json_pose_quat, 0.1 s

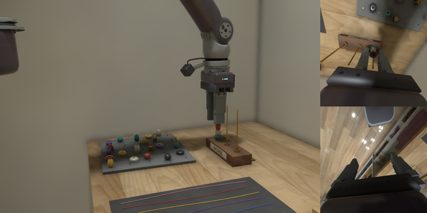R 326 -126 221, 0 0 -100, 0 100 0, 94. L 340 609 89, -1 -1 -100, -70 71 0, 29. Base. Camera 590 -124 291, -49 85 -21, 87 49 -4
{"right": {"position": [0.326, -0.126, 0.221], "rotation": [0.001, 0.000, -1.000, 0.001], "gripper": 0.094}, "left": {"position": [0.340, 0.609, 0.089], "rotation": [0.006, 0.381, -0.925, 0.002], "gripper": 0.029}, "base": [0.000, 0.000, 0.000]}

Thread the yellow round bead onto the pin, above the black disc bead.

{"right": {"rotation": [0.000, 0.000, -1.000, 0.000]}, "left": {"position": [0.308, 0.589, 0.094], "rotation": [0.005, 0.381, -0.925, 0.001]}}
